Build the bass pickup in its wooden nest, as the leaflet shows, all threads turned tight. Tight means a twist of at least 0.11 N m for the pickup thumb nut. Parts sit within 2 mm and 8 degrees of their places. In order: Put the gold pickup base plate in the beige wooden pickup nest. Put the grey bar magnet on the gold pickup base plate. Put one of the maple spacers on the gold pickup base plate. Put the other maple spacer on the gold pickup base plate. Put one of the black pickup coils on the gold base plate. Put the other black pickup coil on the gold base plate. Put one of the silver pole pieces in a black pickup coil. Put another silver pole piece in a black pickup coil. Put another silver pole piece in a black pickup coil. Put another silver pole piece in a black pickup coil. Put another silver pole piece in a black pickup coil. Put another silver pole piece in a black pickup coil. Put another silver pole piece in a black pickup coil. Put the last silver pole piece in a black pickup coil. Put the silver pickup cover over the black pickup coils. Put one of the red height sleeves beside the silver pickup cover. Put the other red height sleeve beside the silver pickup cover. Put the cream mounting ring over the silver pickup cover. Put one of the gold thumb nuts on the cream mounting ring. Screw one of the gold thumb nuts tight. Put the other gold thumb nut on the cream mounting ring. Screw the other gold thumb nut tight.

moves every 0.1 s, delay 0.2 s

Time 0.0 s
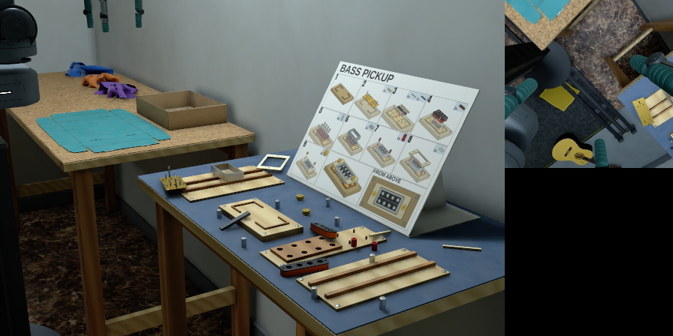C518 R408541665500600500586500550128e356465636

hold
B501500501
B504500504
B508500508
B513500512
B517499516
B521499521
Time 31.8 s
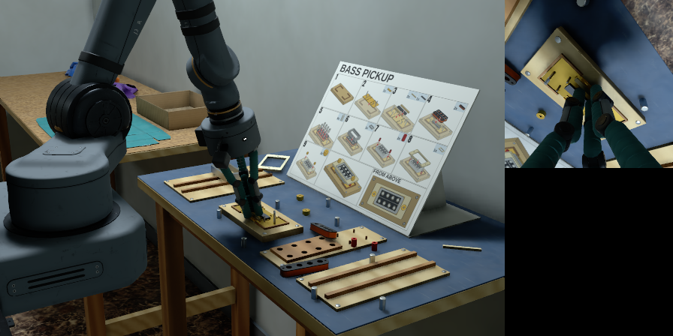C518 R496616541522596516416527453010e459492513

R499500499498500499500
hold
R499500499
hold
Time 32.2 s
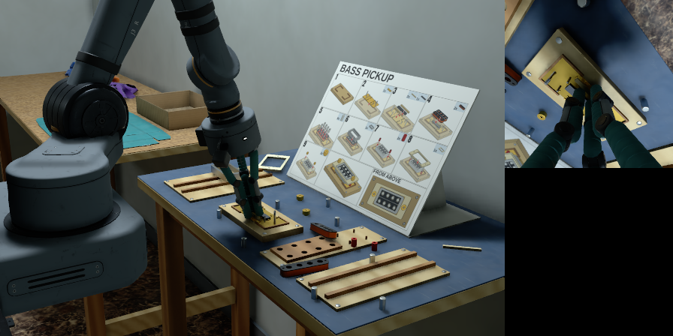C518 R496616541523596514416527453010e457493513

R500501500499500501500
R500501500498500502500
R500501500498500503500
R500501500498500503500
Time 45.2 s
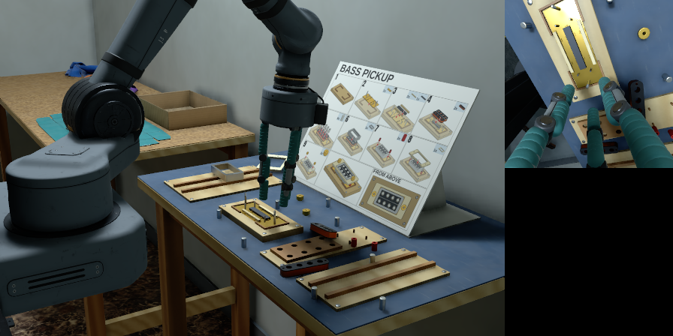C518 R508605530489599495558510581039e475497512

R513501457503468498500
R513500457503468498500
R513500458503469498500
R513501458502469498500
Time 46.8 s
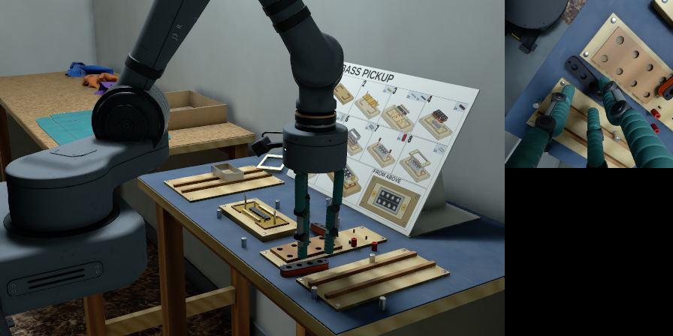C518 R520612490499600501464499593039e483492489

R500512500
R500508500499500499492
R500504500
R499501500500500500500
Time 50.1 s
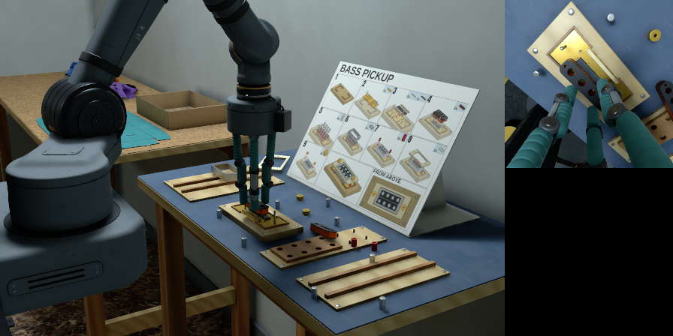C518 R497610540499600500587501549032e463496515

R500504500
R500505500
R500505500
R500505500
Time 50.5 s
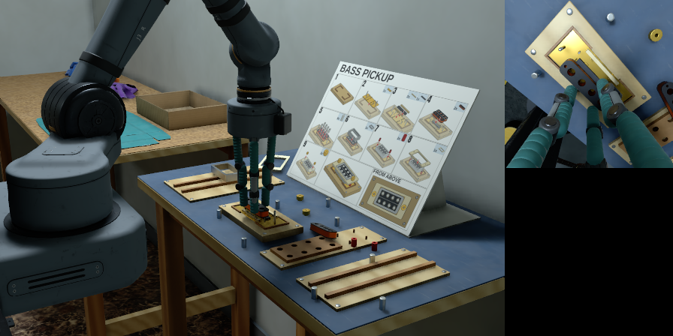C518 R497612540499600500587501548032e463496516

hold
hold
R500501500500500500510
R500501500500500500508
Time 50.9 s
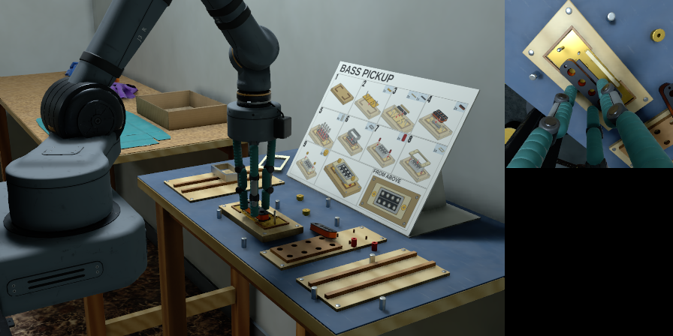C518 R497613540500600500587500548032e464497516

hold
hold
R500498500
R500491500
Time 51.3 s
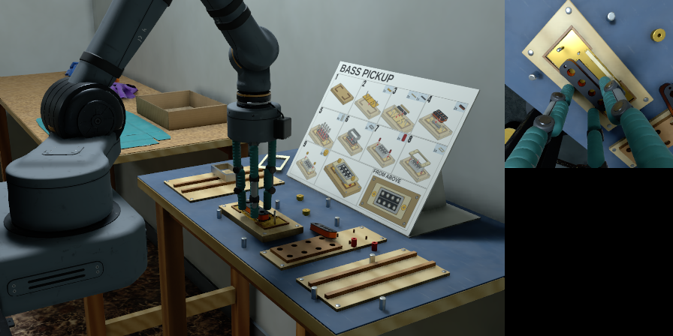C518 R497614540500600500587500548040e464497516

R502484499500500501505
R514482494497502502500
R528484489494505503500
R540489485492507504500
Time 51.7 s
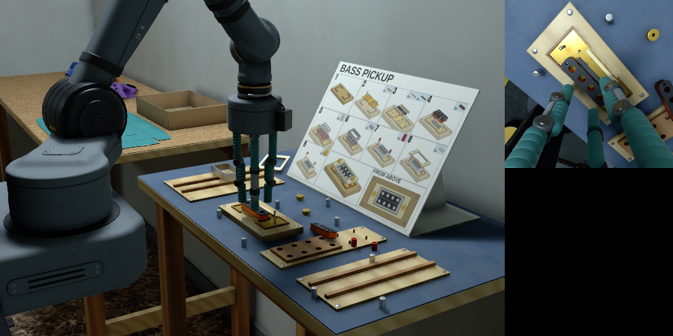C518 R497610540499600500587501548041e463495515

R545494482490508504500
R546497482490509504500
R543499483491508503500
R535504485492506502500
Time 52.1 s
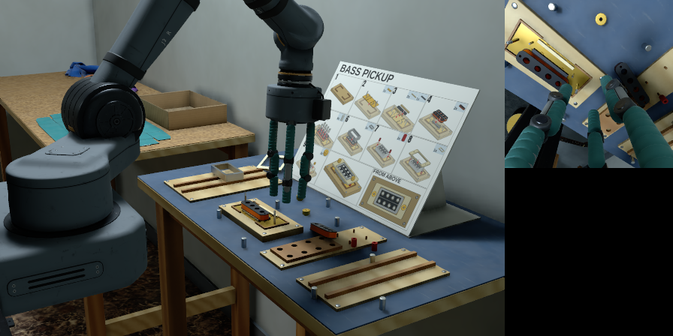C518 R515604533492599487592512538045e476499515

R524508490494504501500
R512511496497502500500
R504511499
R501506500
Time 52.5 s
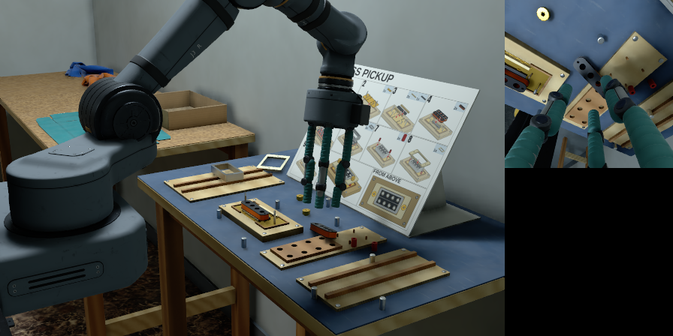C518 R528606527487597478594519528045e491508517

R500502500
hold
hold
R499505499
R498510497
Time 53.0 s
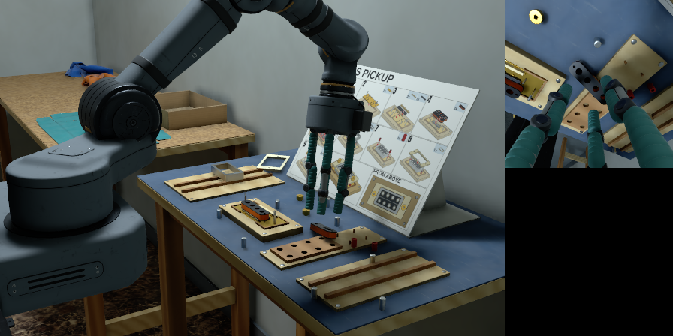C518 R528609527488597477594519528045e493509518

R498513496500501500500
R499514497
R499511498
R498508498
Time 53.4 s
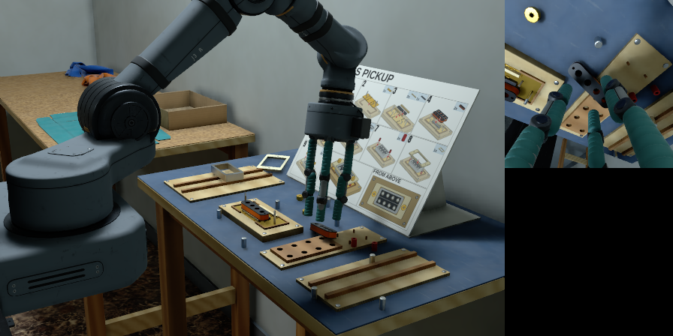C518 R528612526488597477594519528045e494510518

R499504499
hold
hold
R500500500500500500485
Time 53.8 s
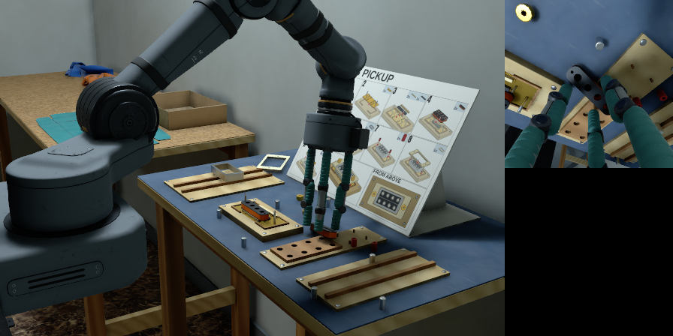C518 R527616525487597477594519527045e494512518

hold
hold
hold
hold
hold
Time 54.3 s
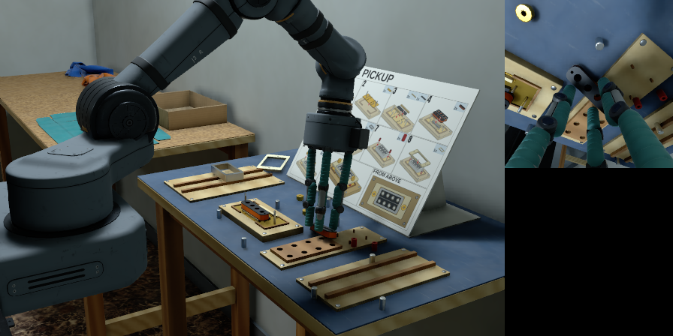C518 R527616525488597477594518527034e494512518

R501496500500500500496
R500489500
R499479500
R496468502501499500500
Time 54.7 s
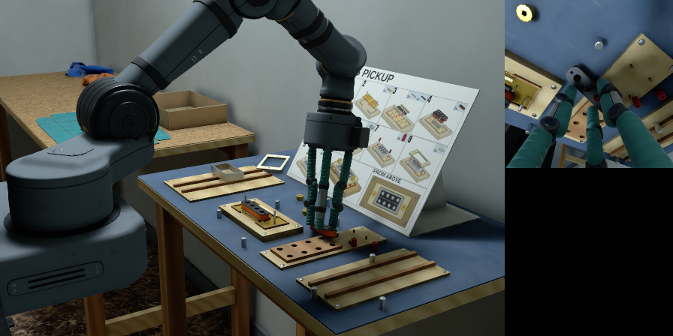C518 R527616525488597477594518527033e494511518

R488468509503497499500
R474481518506494498500
R464493525508493497500e461484502
R462499528509492497500e459487502
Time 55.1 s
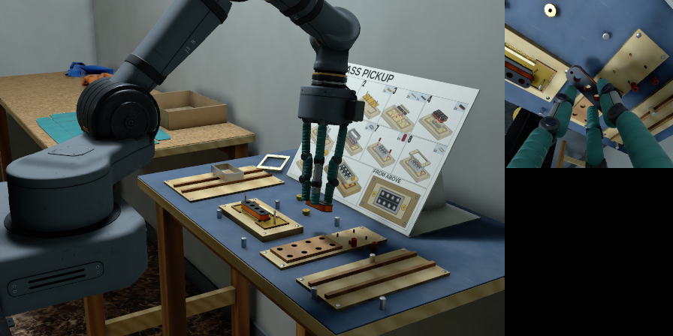C518 R524603528490598481594516531032e488505515

R463502527509492497500
R466503524509492497500
R473505520508494497500
R481510514505496498500
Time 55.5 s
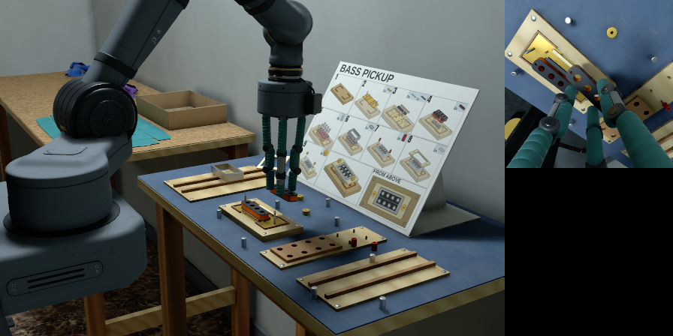C518 R507603540497600494590506544032e471498516

R490513508
R497513503501499500500
R500508500
R500503499
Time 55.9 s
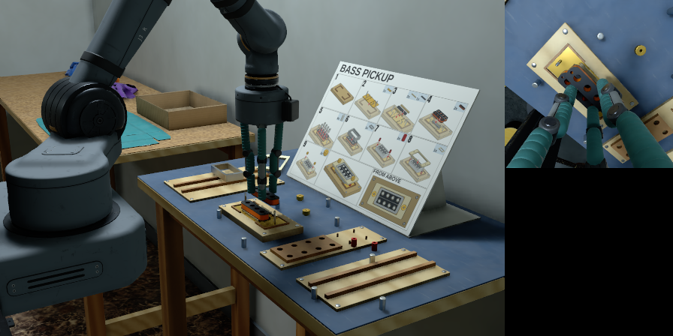C518 R500608545500600500587501548032e464497517

hold
hold
R500501500
R500503500
R500504500
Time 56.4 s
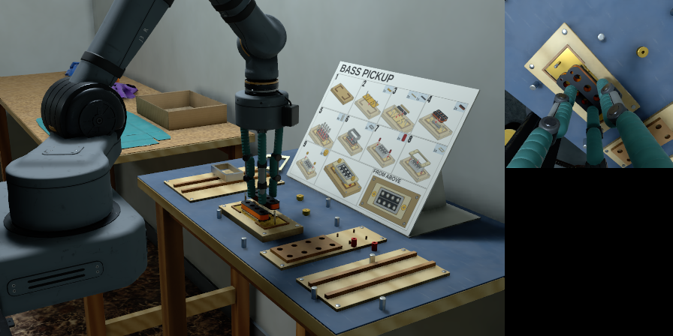C518 R500609545500600500587500549032e464497517

R499504500
R499504500
R499503500
R500503500
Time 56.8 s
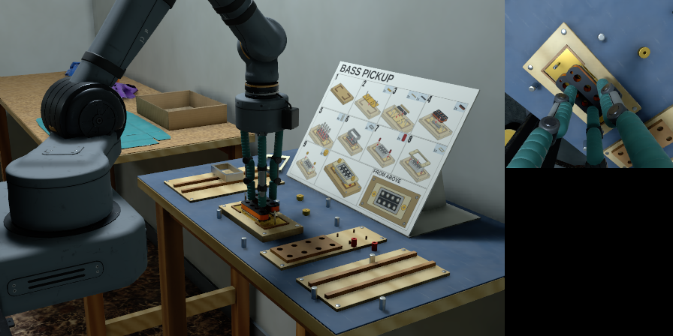C518 R500610545500600500587500549032e465498518

R500503500
R500503500
hold
hold
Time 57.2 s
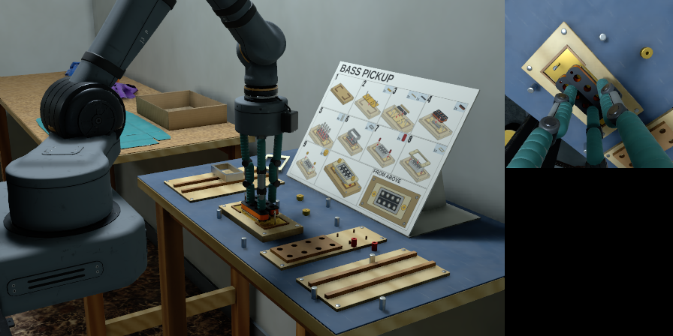C518 R500612545500600500587500549032e465499518

hold
R500501500500500500510
R500501500500500500508
hold
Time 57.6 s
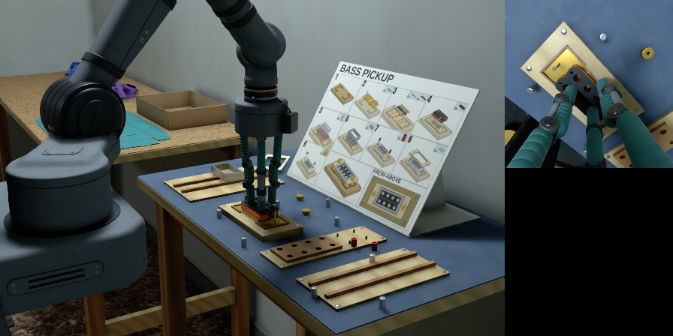C518 R500612545500600500587500549032e466499519

hold
R500499500500500500481
R501493502
R504487507500499500500
